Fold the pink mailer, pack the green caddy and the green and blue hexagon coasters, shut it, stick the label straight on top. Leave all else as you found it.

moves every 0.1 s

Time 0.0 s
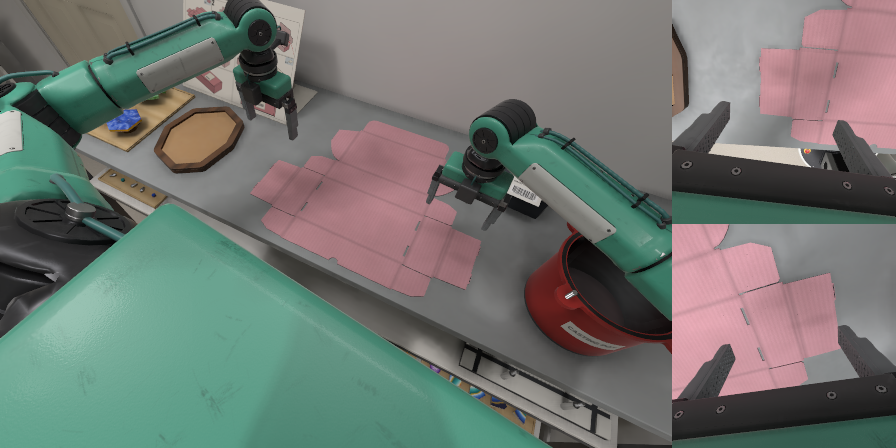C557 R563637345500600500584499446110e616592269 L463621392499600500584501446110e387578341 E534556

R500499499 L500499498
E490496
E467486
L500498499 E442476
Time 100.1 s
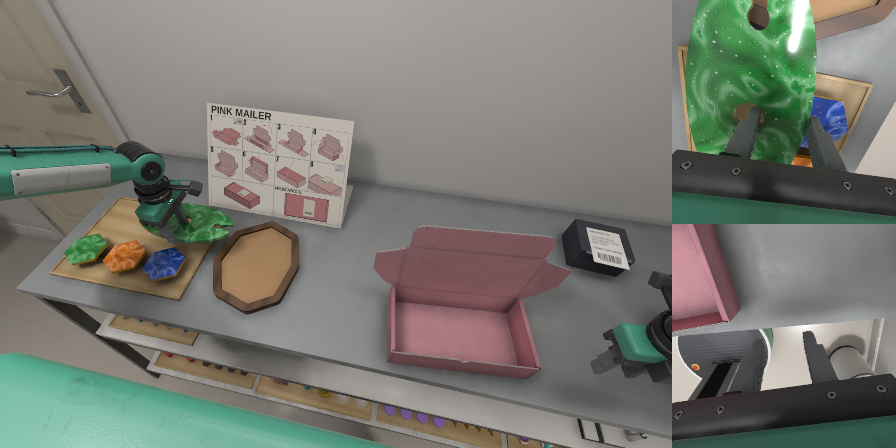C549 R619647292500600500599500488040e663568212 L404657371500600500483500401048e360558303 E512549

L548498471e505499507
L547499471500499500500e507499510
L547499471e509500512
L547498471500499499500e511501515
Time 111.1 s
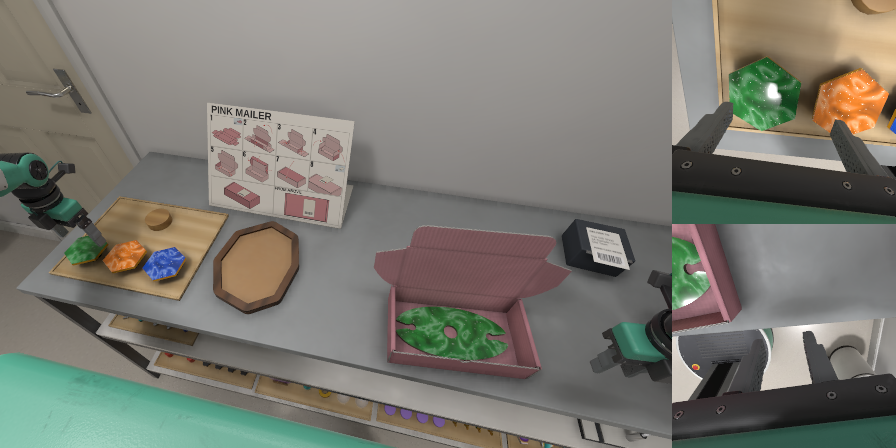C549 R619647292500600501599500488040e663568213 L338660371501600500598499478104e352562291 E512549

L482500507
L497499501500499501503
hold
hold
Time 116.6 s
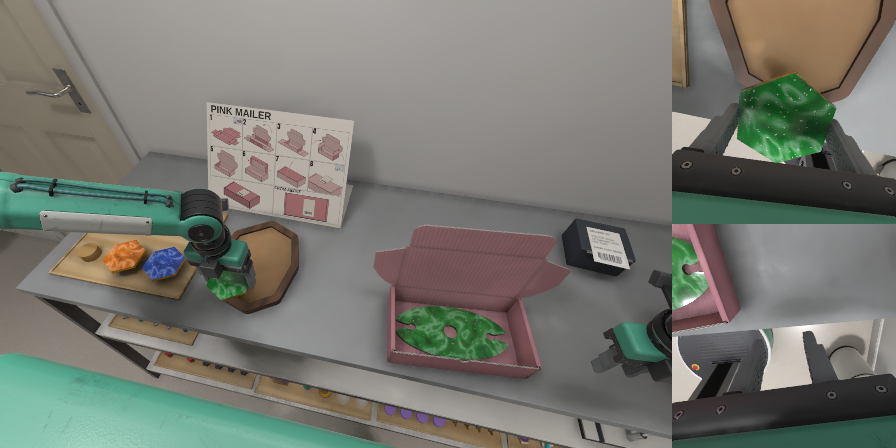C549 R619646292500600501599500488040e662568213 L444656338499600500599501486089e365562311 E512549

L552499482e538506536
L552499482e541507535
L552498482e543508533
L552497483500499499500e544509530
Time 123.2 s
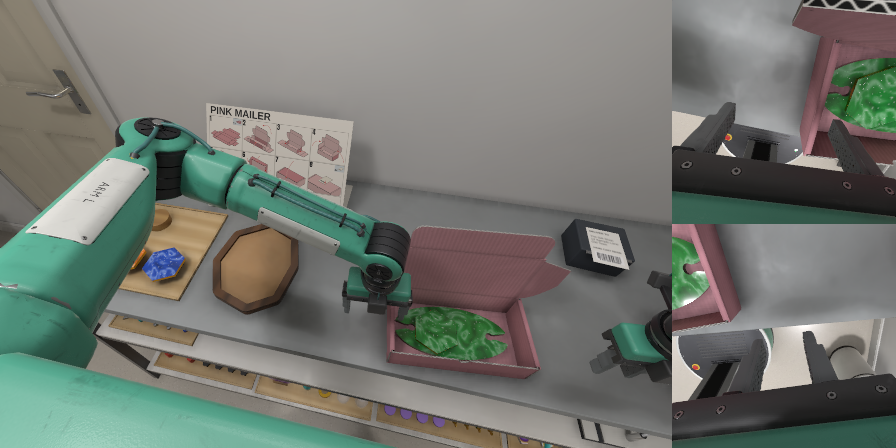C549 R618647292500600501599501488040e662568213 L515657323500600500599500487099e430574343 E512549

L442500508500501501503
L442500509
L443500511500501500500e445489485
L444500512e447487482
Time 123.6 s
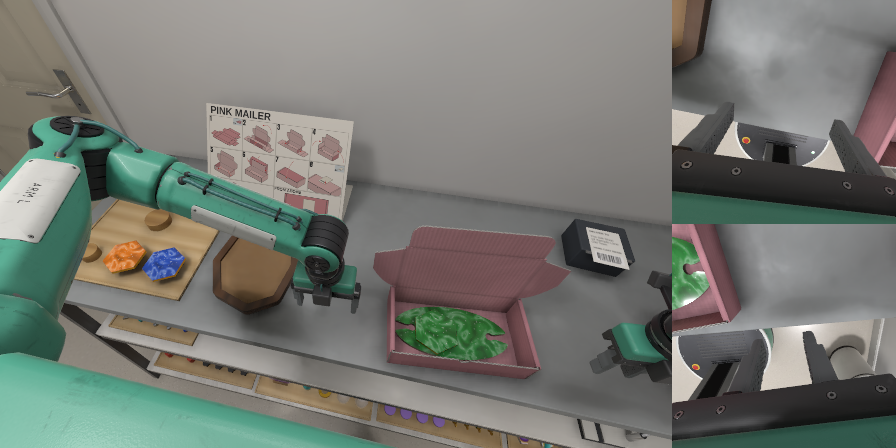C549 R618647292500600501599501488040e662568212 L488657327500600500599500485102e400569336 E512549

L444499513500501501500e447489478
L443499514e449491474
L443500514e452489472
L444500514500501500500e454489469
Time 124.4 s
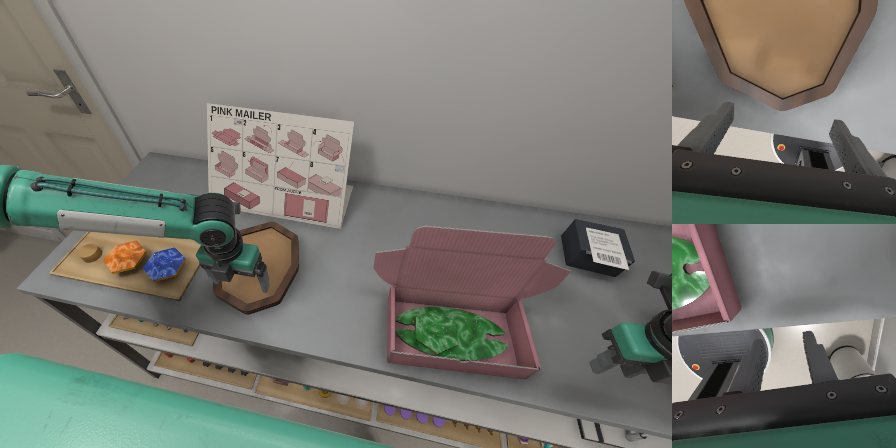C549 R619647292500600501599500488040e662568213 L444658338500600500599500483102e366562312 E512549

L446502519500501500503
L447501520
L447501521
L448502522500501501500
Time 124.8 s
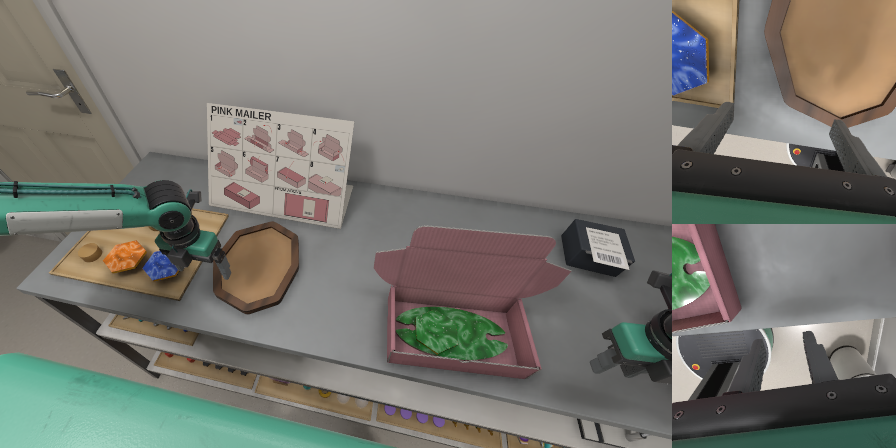C549 R619647292500600501599500488040e663568213 L422659347501600500598499482102e356561298 E512549

L449503523e491497486
L449503523e494496490
L449503523
L449503523
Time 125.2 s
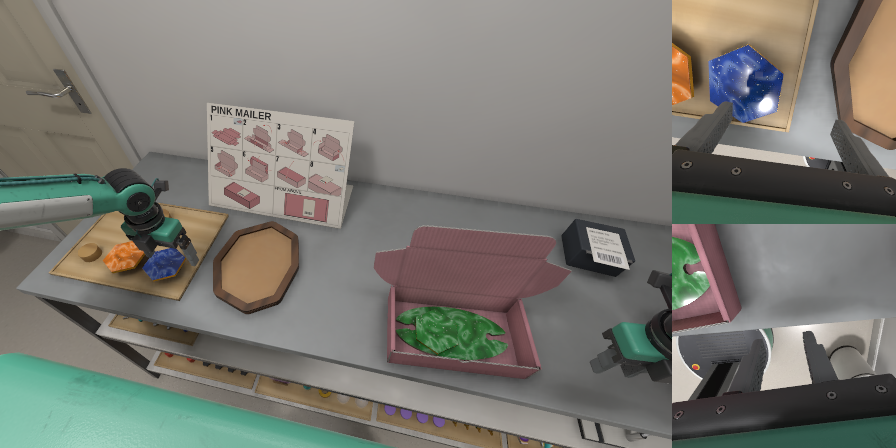C549 R619647292500600501599500488040e662568213 L400660357500600500598500481105e352560292 E512549

L460502517500501500500
L480500508
L496499501501500501500
hold
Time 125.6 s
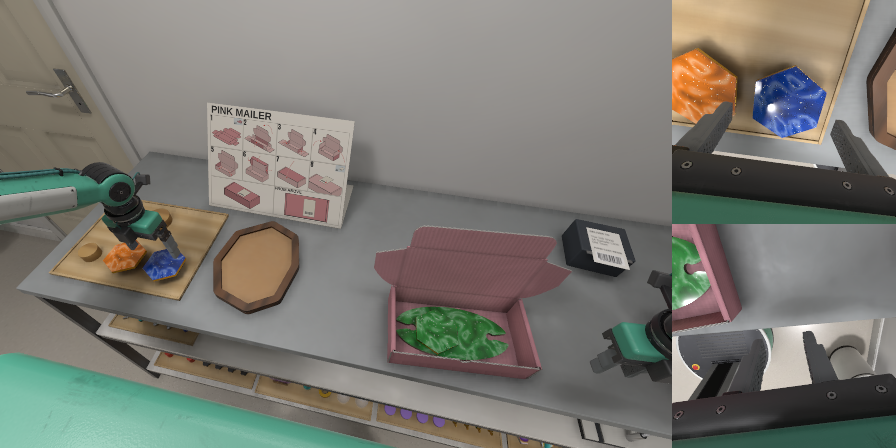C549 R619647292500600501599500488040e663568213 L389661362500600500598500480105e352560291 E512549

hold
hold
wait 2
R501500499
hold
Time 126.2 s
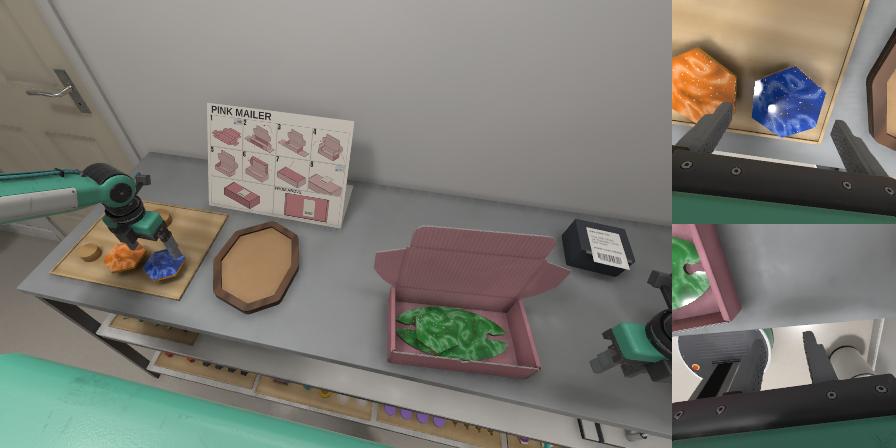C549 R619647292500600501599500488040e663568213 L389661362500600500598500481105e352560291 E512549

hold
hold
L502516498
L503530496500499500500
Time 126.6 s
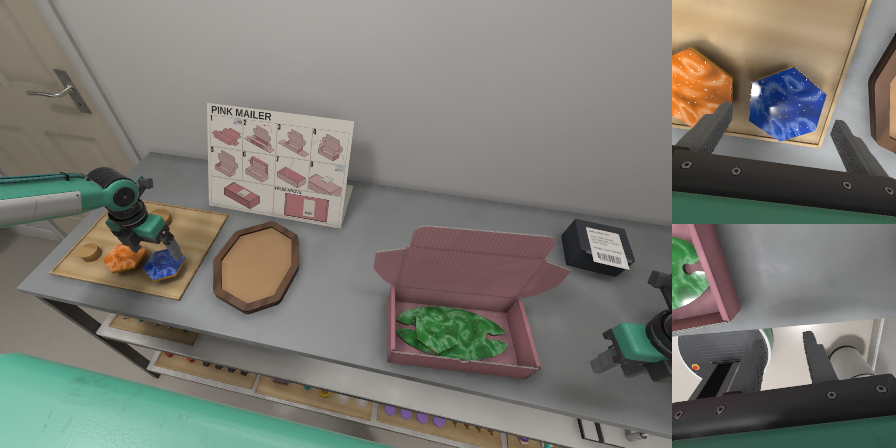C549 R619647292500600501599500488040e663568213 L390666361500600500598500481105e352561292 E512549

L502528497
L501516499
L500511499
L500510498
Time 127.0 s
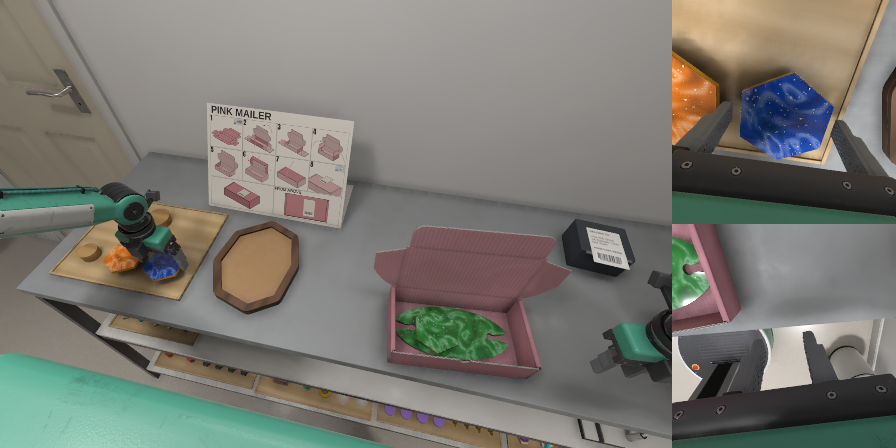C549 R619647292500600501599500488040e663568213 L390674361500600500598500482105e354564295 E512549

L501506498
Le503499505
R500499499 L500500500
L500499500500500500476
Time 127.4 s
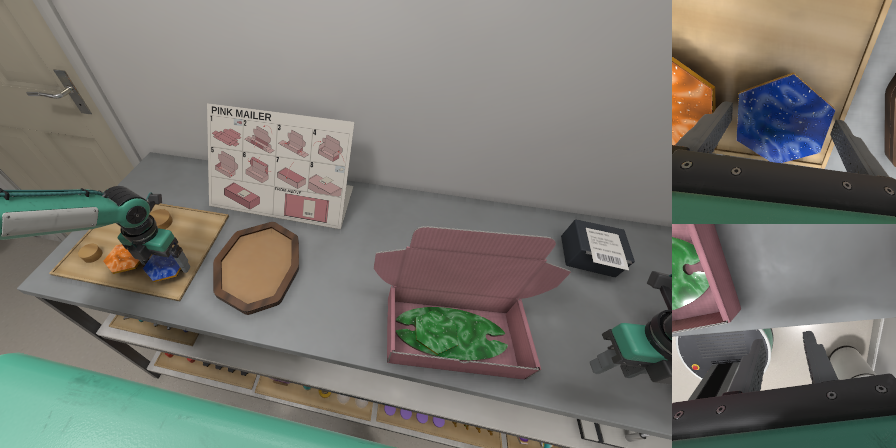C549 R619647292500600501599500488040e663568213 L390675361500600500598500482105e355564297 E512549

L500499499
hold
hold
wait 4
L500486498
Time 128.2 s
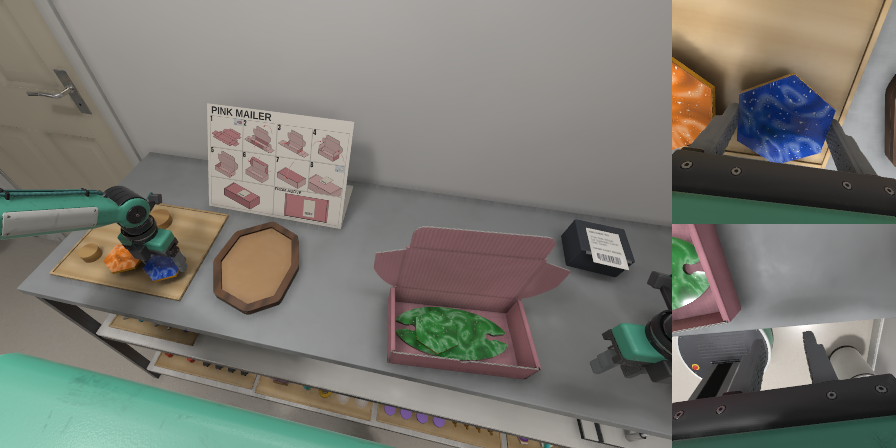C549 R619647292500600501599500488040e663568213 L390675361500600500598500482089e355564297 E512549

L503473497
L513463492
L524461487
L537472484500499500500
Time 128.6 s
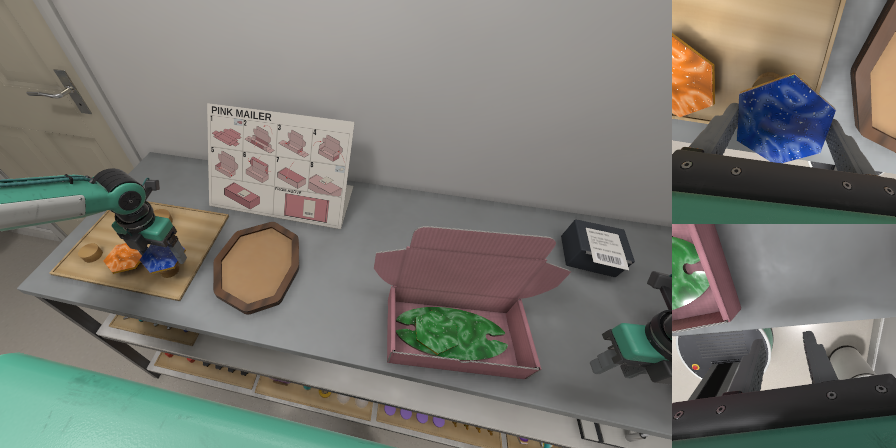C549 R619647292500600501599500488040e663568213 L398660358500600500598500482089e352561291 E512549

L547487482e506497512
L551496481e511497520
L552498481500499500500
L552499480
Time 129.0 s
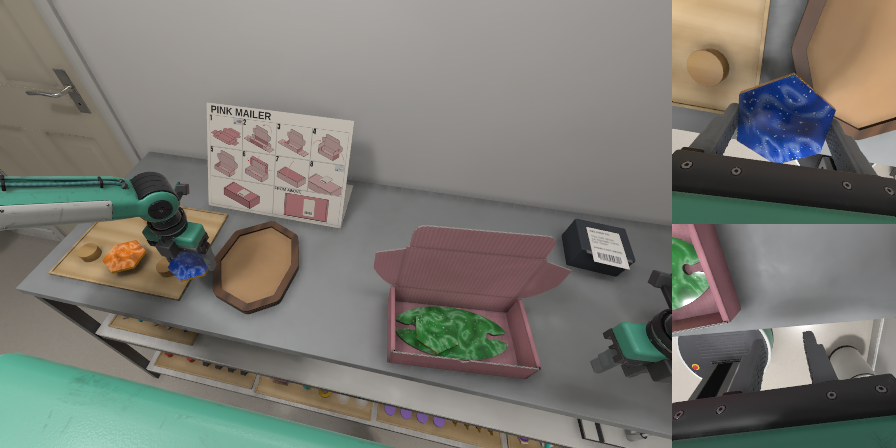C549 R619647292500600500599500488040e662568212 L419658350499600500599501483089e355559297 E512549

L552498480500499499500
L552498480
L552498480500499499500e524504530
L552498480e528504532
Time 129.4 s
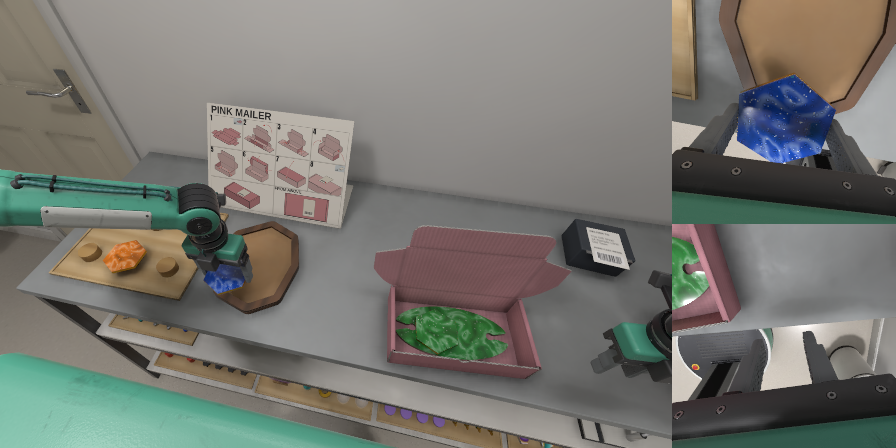C549 R619647292500600501599500488040e662568213 L442657342500600500599500485089e364561309 E512549

L551498480e532504533
L551498480500499500500e535506533
L551498480e537507532
L552498480500499499500e541508531
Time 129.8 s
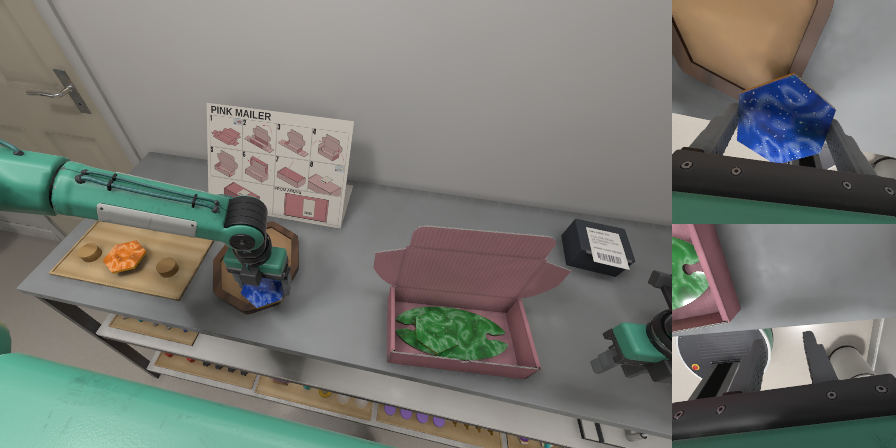C549 R619647292500600501599500488040e662568212 L464657334499600500599501486089e378564323 E512549

L552498480e543509529
L551498480500499499500e546509527
L552497480e549509525
L552497481500499499500e552510522
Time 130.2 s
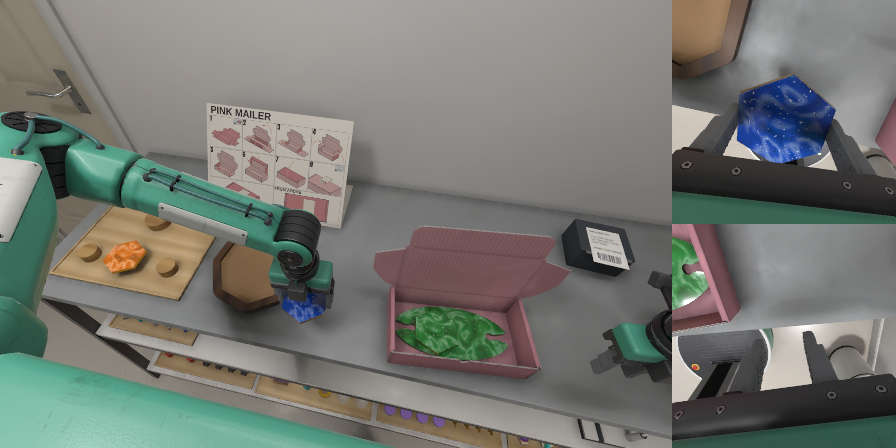C549 R619647292500600501599500488040e662568212 L486656326499600500599501487089e398568335 E512549

L552498482e553510519
L552499484e555511515
L552499487500499500500e555510512
L553499490e555508509
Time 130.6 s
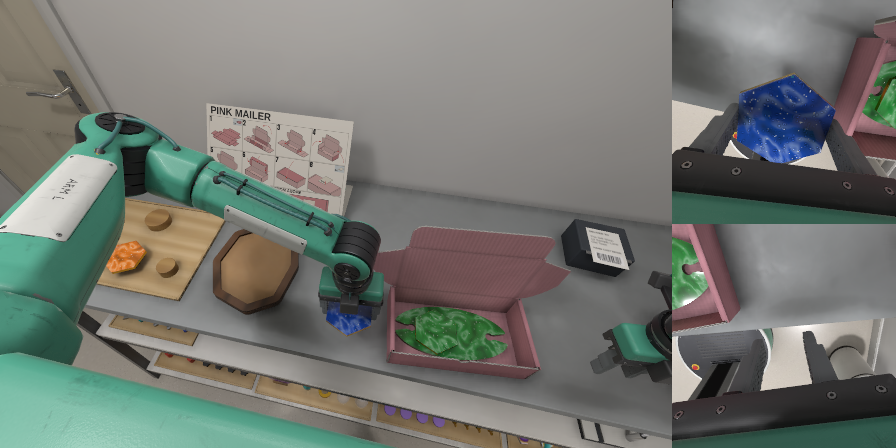C549 R619647292500600501599500488040e662568212 L511656320499600500599501489089e427573343 E512549

L553500492e554509505
L553500494500500499500e553510501
L553500496e552509498
L553501497500500499500e550506496
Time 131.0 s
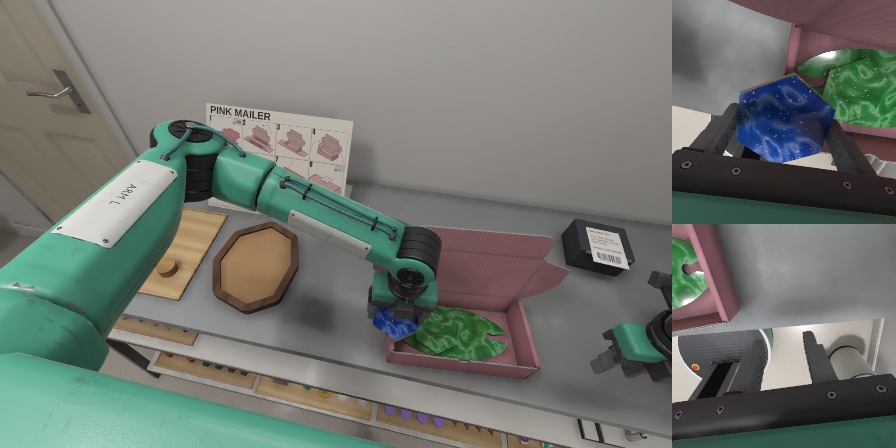C549 R619647292500600501599500488040e662568212 L532657319499600500599501489089e444576343 E512549

L554500498
L553501498
L549501498
L530500499
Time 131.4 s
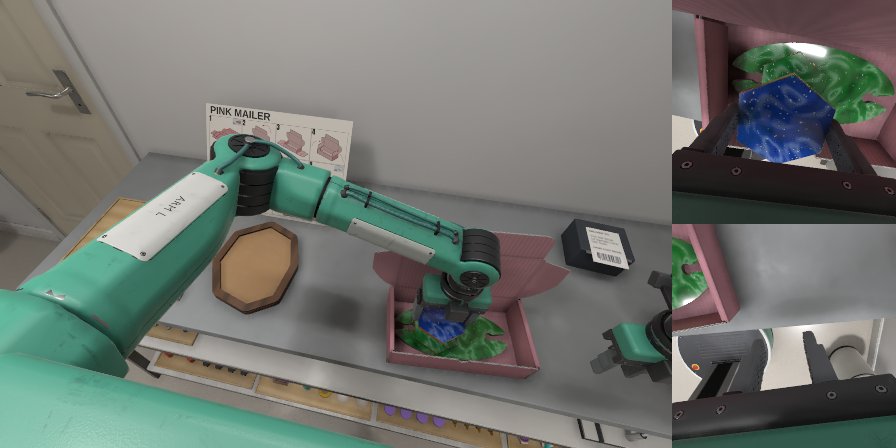C549 R618647292500600501599500488040e661568212 L554658319499600500599501489089e465579339 E512549

L509499499
hold
L497499500
hold
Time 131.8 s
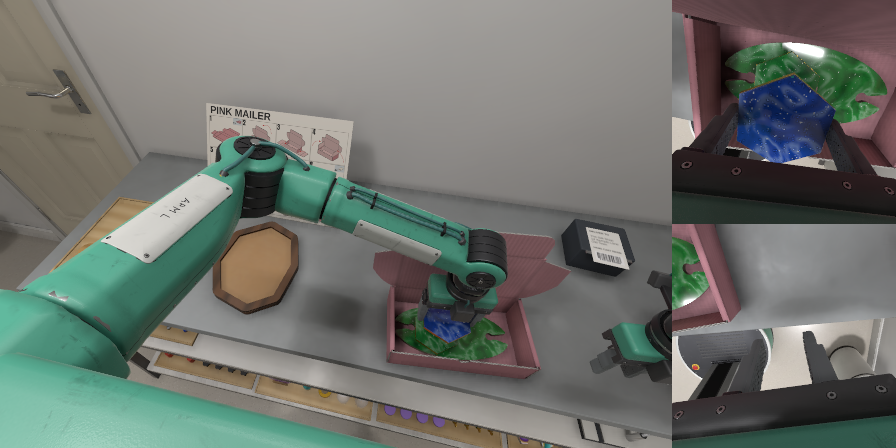C549 R618647292500600501599500488040e662568213 L554658319500600500599500489089e468579339 E512549

hold
L499515503e503505498
L499531507
L499537505
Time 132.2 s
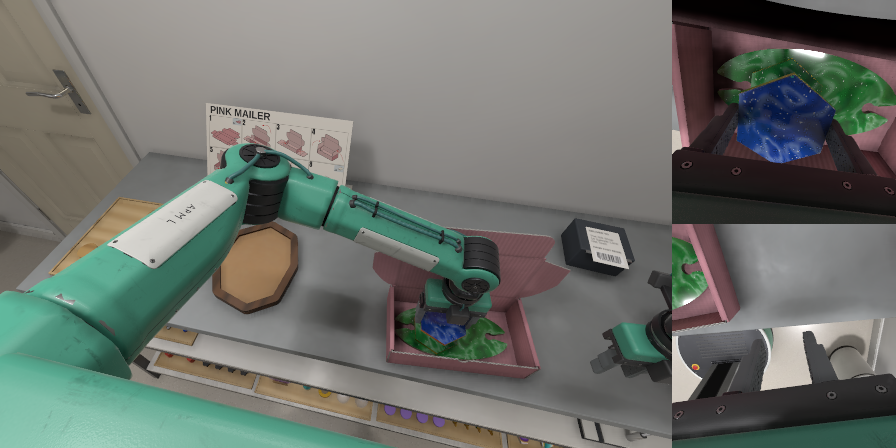C549 R618647292500600501599500488040e662568213 L554666321499600500599501489089e468582338 E512549

L499533502
L499525499
L499516499
L499507499
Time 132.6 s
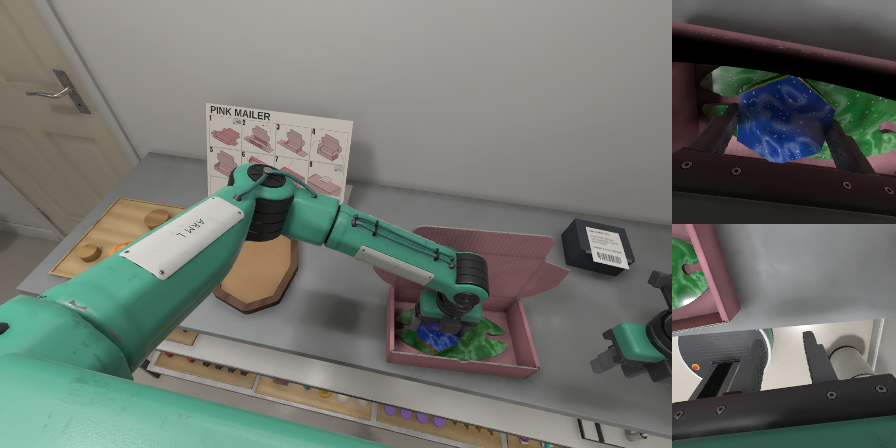C549 R618647292500600501599500488040e662568213 L554677321500600500599500489089e469589335 E512549

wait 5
R498499499 L498498500
hold
hold
hold
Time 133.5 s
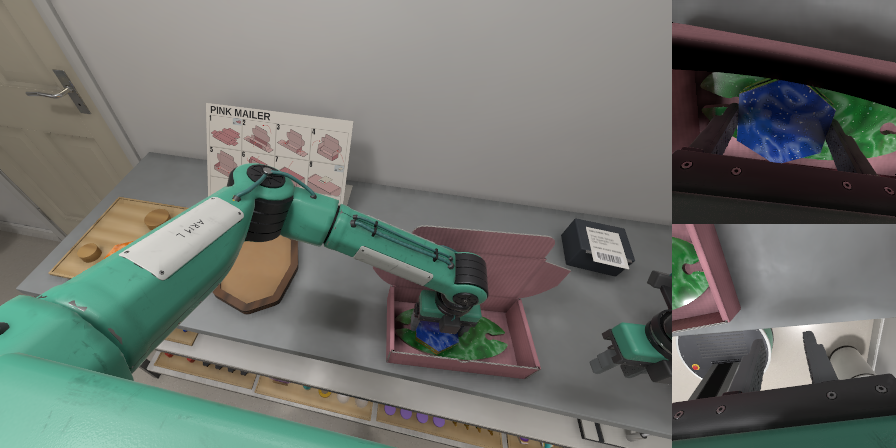C549 R618647292500600501599500488040e662568213 L554676321500600500599500489089e469589335 E512549

L499499499500500500510
hold
hold
hold
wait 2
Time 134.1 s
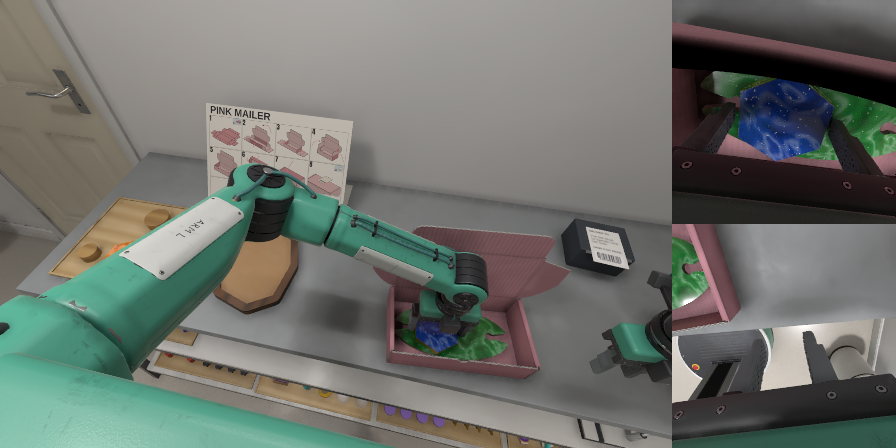C549 R618647292500600501599500488040e662568213 L554676321500600500599500489099e469589335 E512549

L499491499
L499476499e499486505
L497462498e497477508
L495454497e494474509
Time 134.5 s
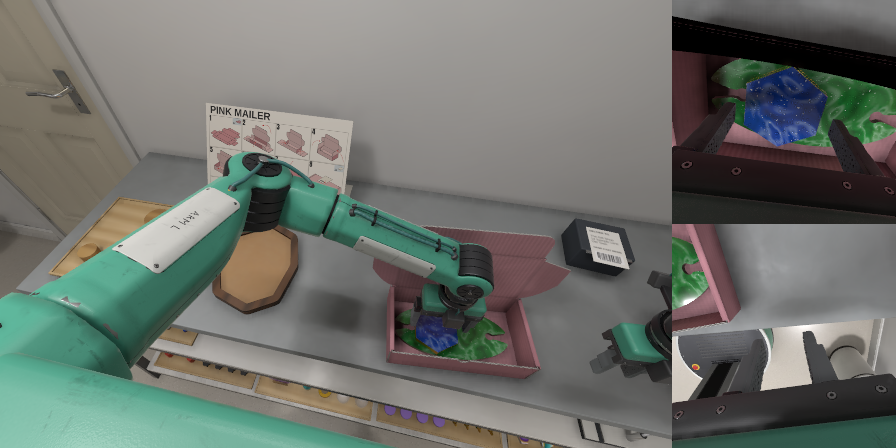C549 R618647292500600501599501488040e662568213 L554668321500600500599500489099e468584337 E512549

L485456500500501500490e484474511
L470466503
R498498500 L457476507500501500486
L451483508499502500500
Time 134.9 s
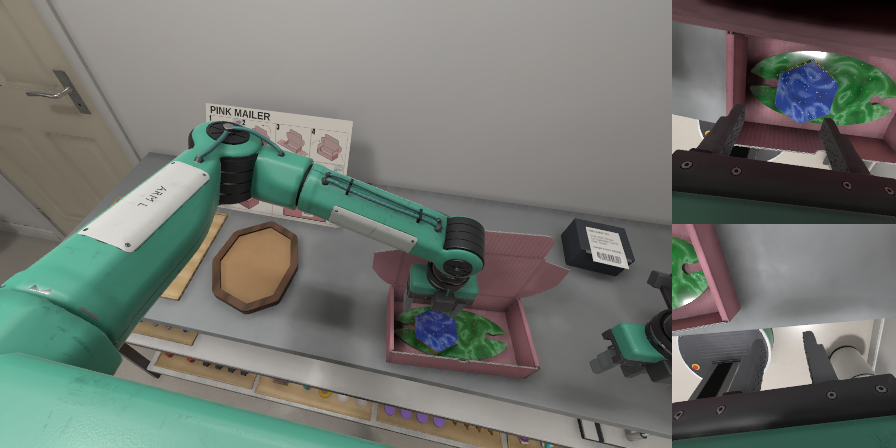C549 R618647292499600501599501488040e661568213 L543653322500600501599500488079e456574342 E512549

L449485509499503500490e453487507
L449487508500502501500e453484505
L450487508500502501490
L450488508500502501500
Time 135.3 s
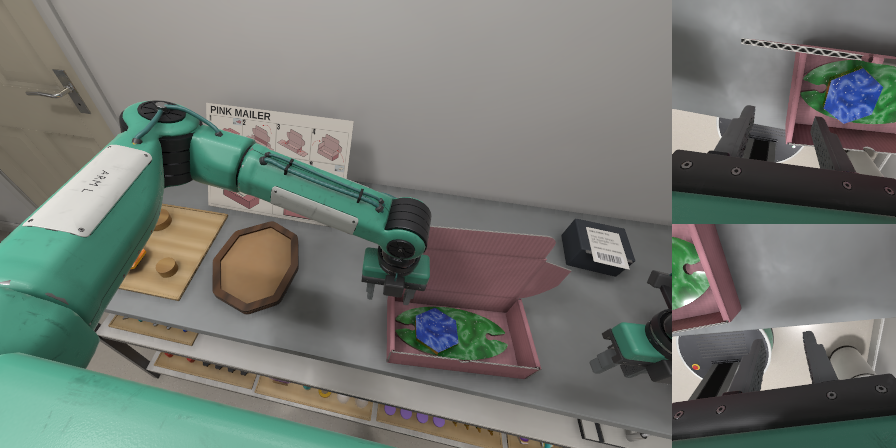C549 R618647292499600501599501488040e662568213 L519646326500600500599500484059e429567344 E512549

L449487509500502500490
L448487509500502500500e449488492
L449487509500502501491e451485490
L450487509500502501500e452485487
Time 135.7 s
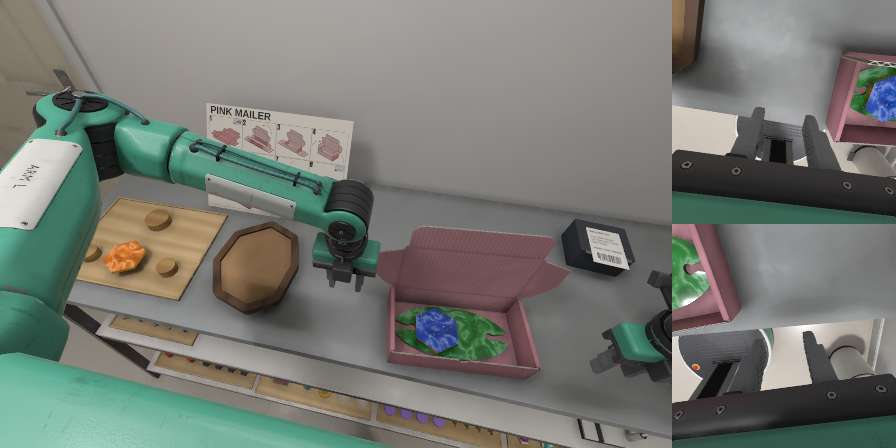C549 R618647292500600501599500488040e662568212 L501641329500600500598500481040e413563341 E512549

Re500500503 L461490506
L480494502
hold
hold
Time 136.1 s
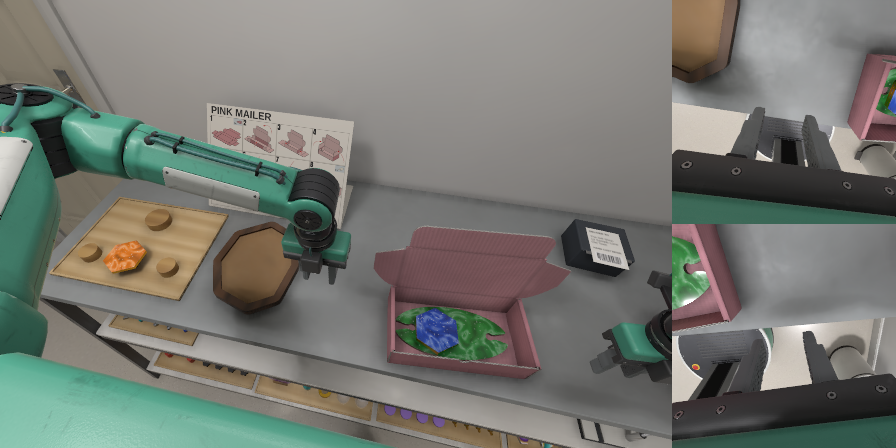C549 R619647292500600501599500488040e662568213 L491639331500600500598500480040e402560338 E512549

L500500500500501500500
hold
L499499499500500500500
hold
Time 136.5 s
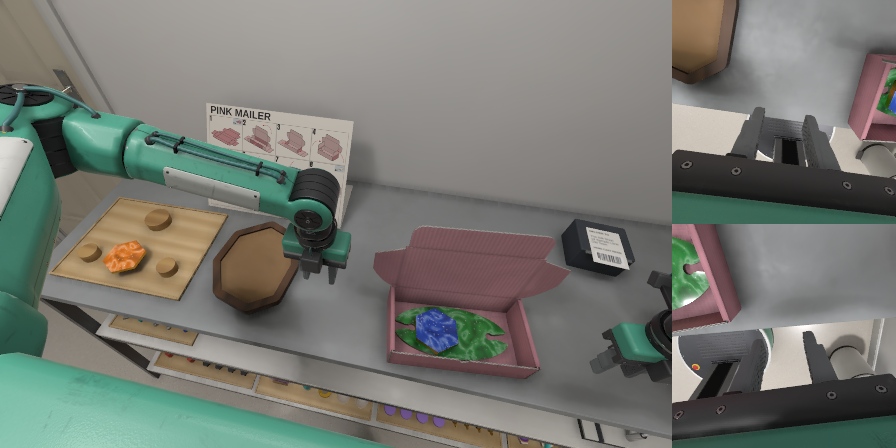C549 R618647292500600501599500488040e662568213 L491639331500600500598500479040e402560338 E512549

hold
B497494502
B493483504
B488470507
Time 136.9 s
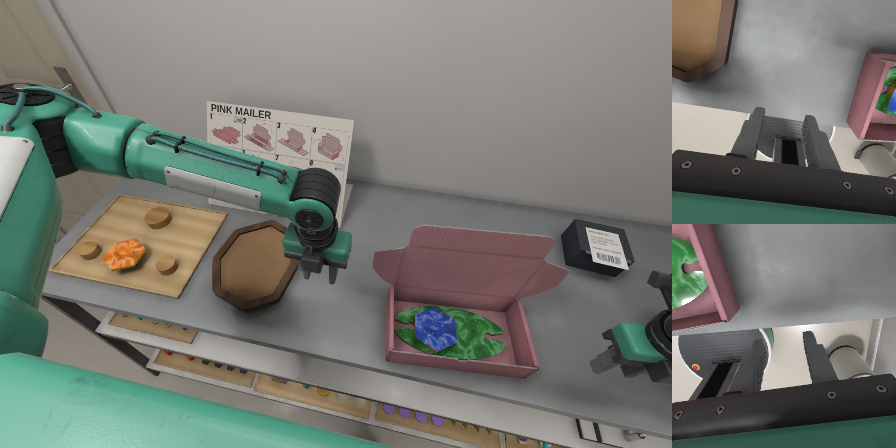C549 R619646291500600500599500488040e664568211 L492639330500600500598500480040e404559336 E512549

B483459510
B479450512
B478445513
B477442514
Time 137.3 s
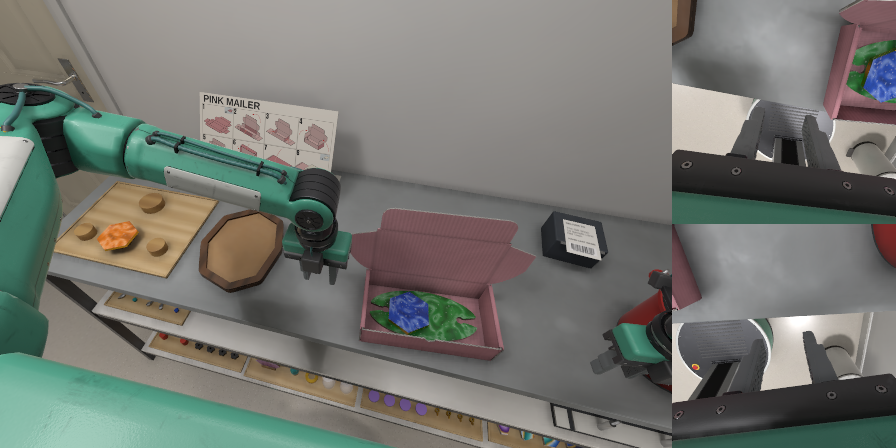C549 R618647292500600501599500488040e662568213 L491638331500600500598500479040e402559338 E512549

B476441514
B477444513
B480450512
B483458510
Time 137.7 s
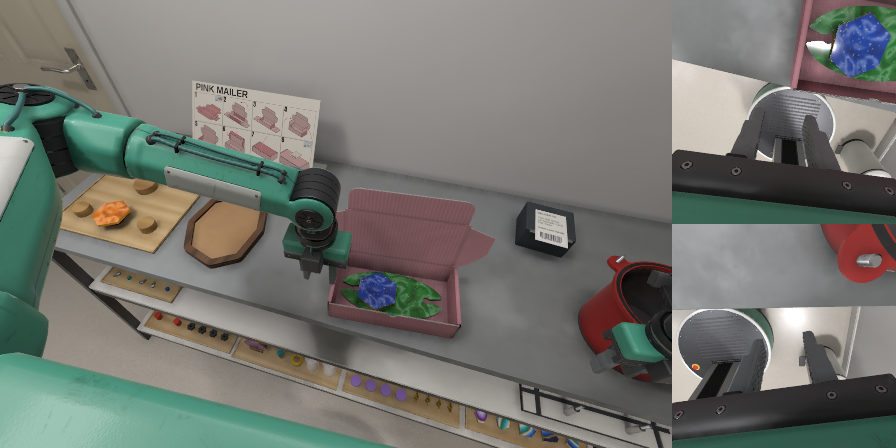C549 R618647292499600501599501488040e661568214 L491638331500600500598500479040e402560338 E512549

B487468508
B492480505
hold
hold
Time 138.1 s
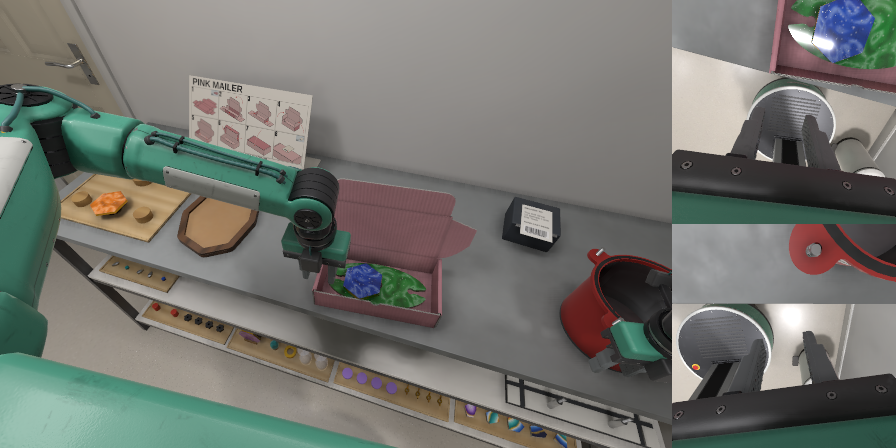C549 R617647292499600501599501488040e661568214 L490639332500600500598500480040e401560338 E512549

R496497502500498500500 B500500500
R487491514501487501500
R478485527503475502500 L501497499501503500500
R472482534503470503500 L496493509501515499500
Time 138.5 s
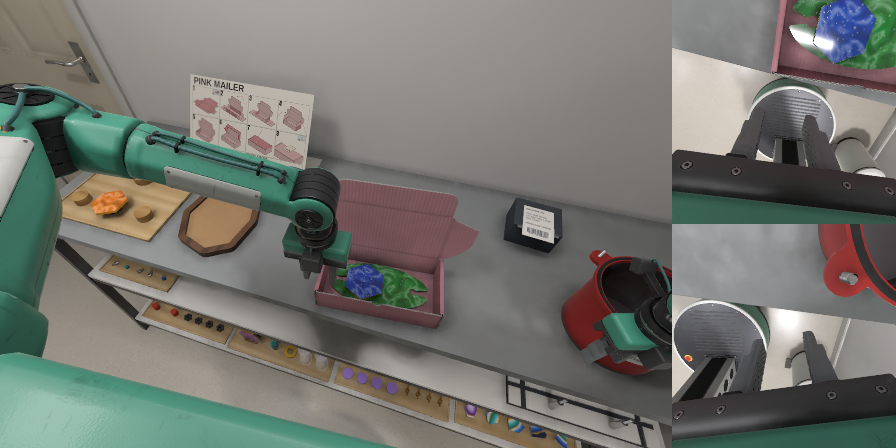C549 R613644298498600502600502507040e662572219 L491638331500600500598500478040e402559338 E512549

R469481537503468503500 L488489521501528497500
R468481537503468502500 L484486526501534496500
R468480535503469502500 L484486525502536496500
R469480535503469502500 L486485524502536495500
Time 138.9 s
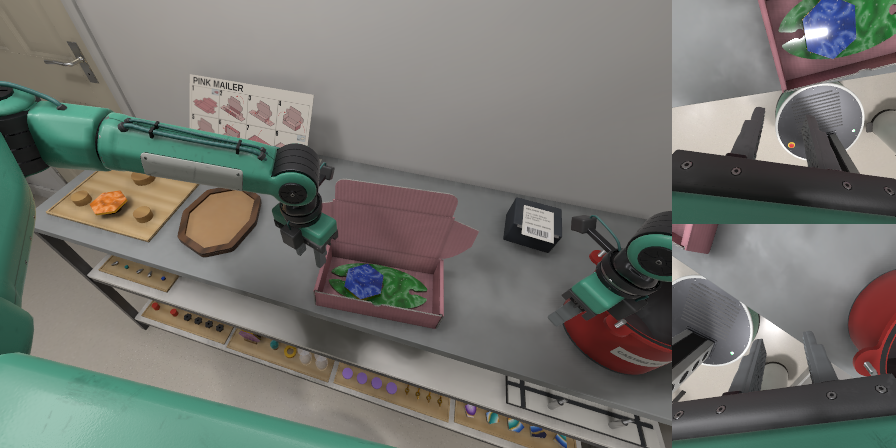C549 R600636314492600504585505552040e659581236 L486633341506600501577496436040e394556333 E512549

R470481535503469503500 L487485524502536496500
R470482535503469503500 L486486525502536496500e485493491
R470482535503469502500e483504547 L486486525502536496500e488492492
R470482536503470502500 L486486525502536496500e491495494
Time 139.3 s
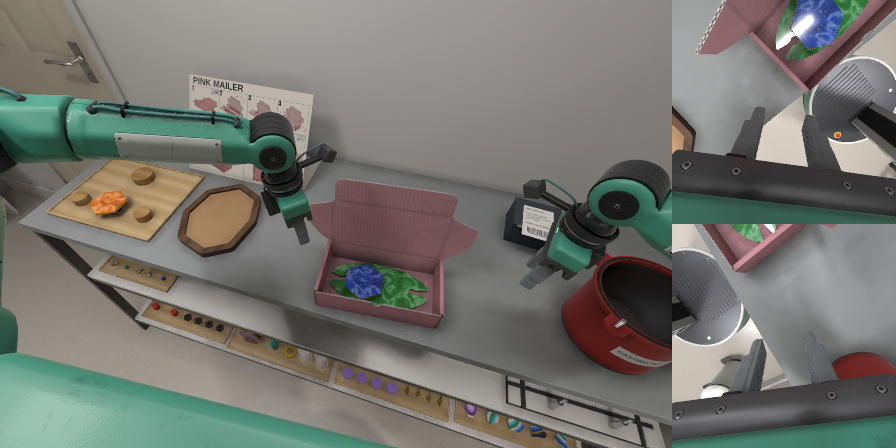C549 R587628329486599502552505585040e652585255 L480627352513599498534494406040e386553329 E512549

R471484537503472502500 L488487526502536496500
R475490540502479502500 L496490533502533496500
R480497543501486502500 L506494540502528497500
R485503545501493501500 L519500543501518498500e532505519
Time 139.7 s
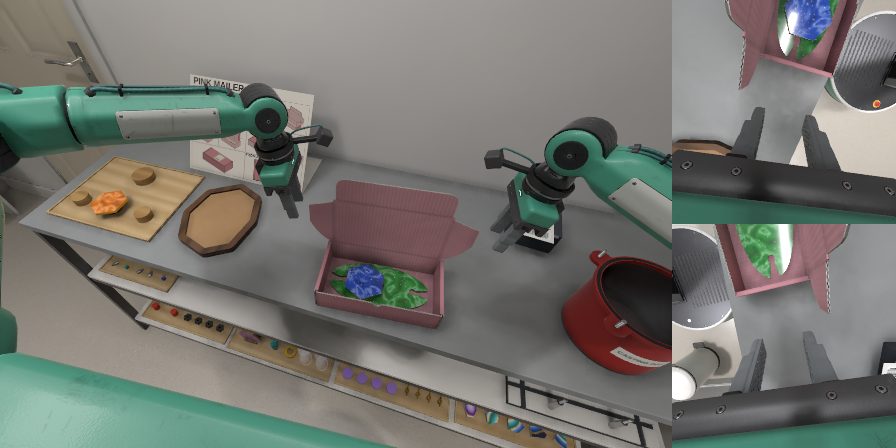C549 R577624347483598500522504597040e642586274 L479624366517598494486496401040e388554330 E512549

R489507543 L527505539e539504521
R494505526 L520505523
R498501507
R500497498
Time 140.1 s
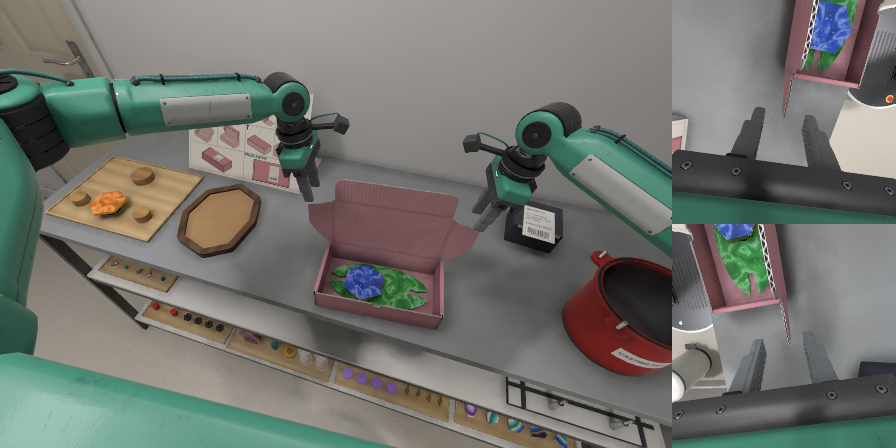C550 R573626358482598499520504598040e635586282 L486626377517598492480496402040e398555334 E512549

L499498497501500500500
hold
hold
R501501500 L501500500
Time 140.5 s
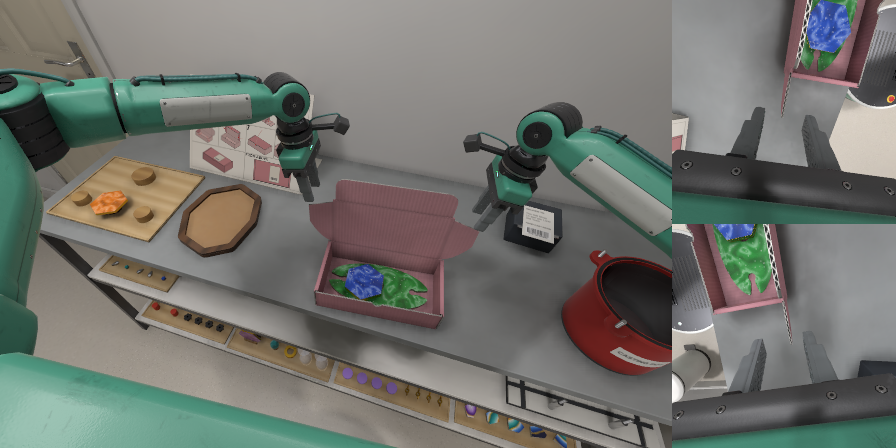C549 R574626359483598500520504598040e635586283 L486626377517598493480496402040e398555335 E512549

R502501500 L502500499
R502500499
hold
hold
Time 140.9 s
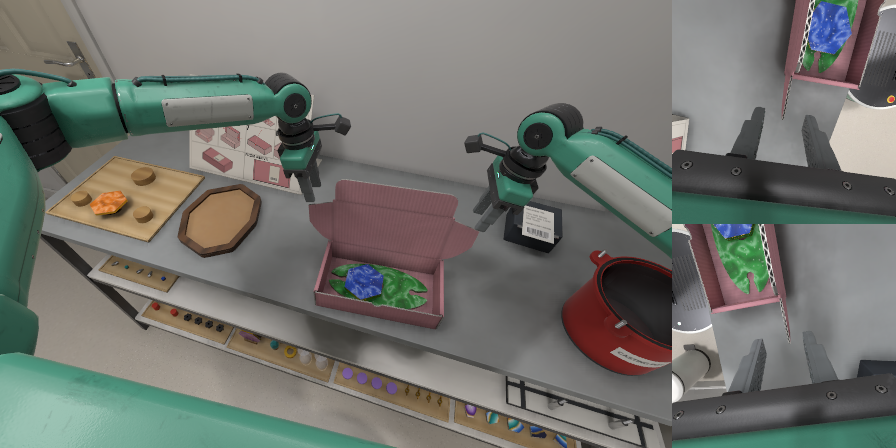C549 R574626359483598500521504598040e635587282 L486626377517598493480496402040e399555335 E512549

hold
R497512500500500500495 L502512498500500500495
R494525501500500500490 L504525497500500500490
R492531502 L504531497500501500500
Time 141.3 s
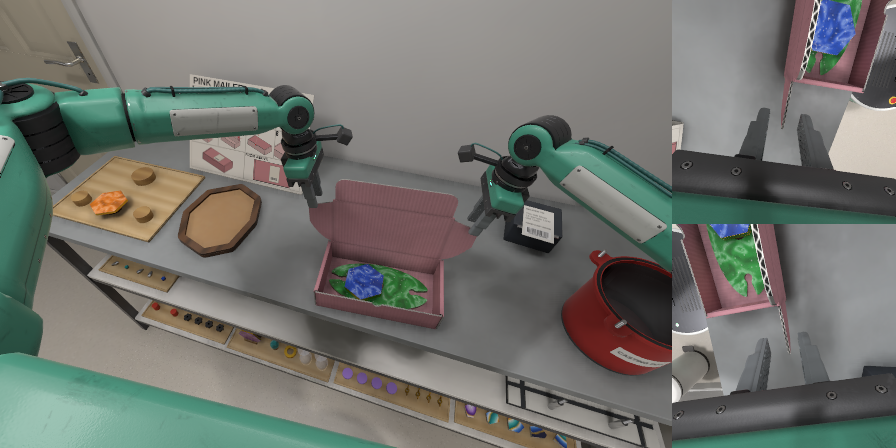C549 R573633360483598500520504598030e634589282 L487633377517598493480496402030e400558336 E512549

R493527502500501500485 L504528498500501500485
R496517500 L502517497
R498505499500500500485 L501505498500500500485
hold
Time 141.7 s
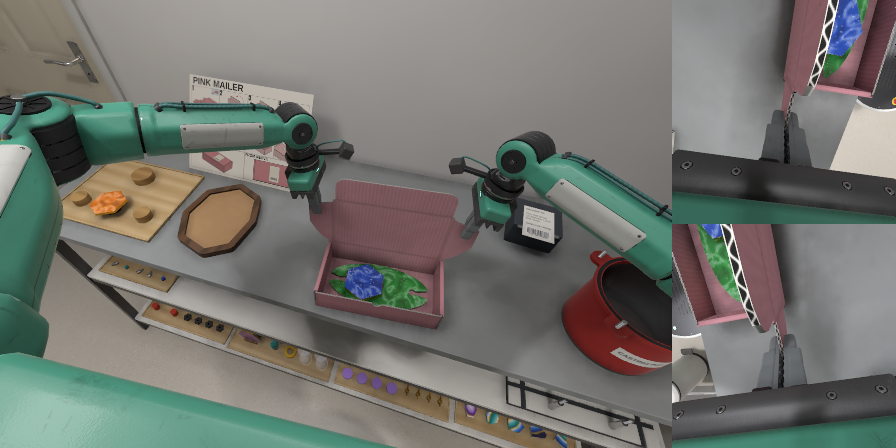C549 R571640360483598500521504598002e632593283 L488639376516598492479496402002e401562336 E512549

hold
hold
R499499498500502500500 L500499498500498500500
R498499495501510500500 L500499495502490500500e497495499
R497499492503518499500 L499499492503481500500
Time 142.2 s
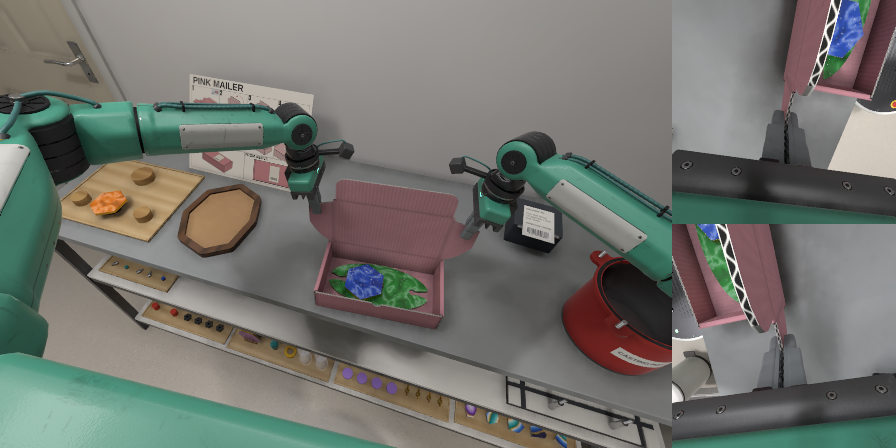C549 R571639359483599501527504596002e633593282 L488639376517598494485496401002e401561336 E512549

R496499490503523499500 L499499490503477499500
R495499490503524500500e505502491 L500499489503476499500
R495499491503524500500 L501499490502476499500
R494499491503524500500 L501499490502476498500
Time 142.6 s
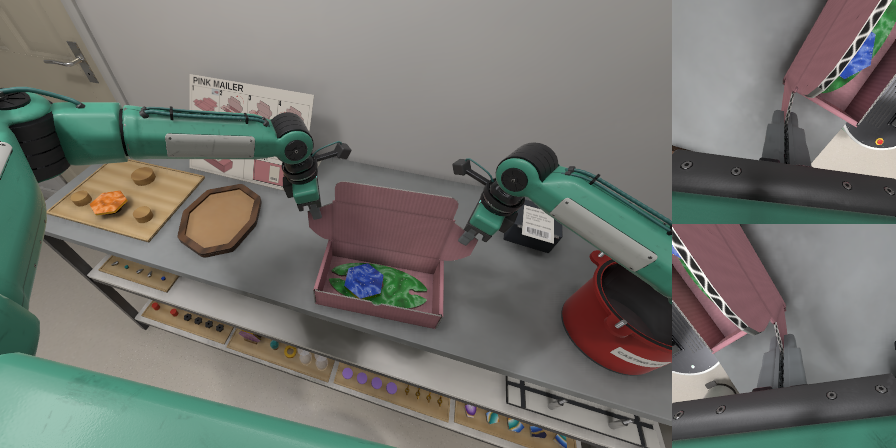C549 R570640356486598511558499582002e635594278 L488639372518598505519501402002e397560334 E512549

R494500491503524500500 L502500489502476498500
R494499492503524501500 L502499489502476498500
R493500492503525501500 L503500490502476498500
R493500493503524501500 L503500490502476497500e502500501
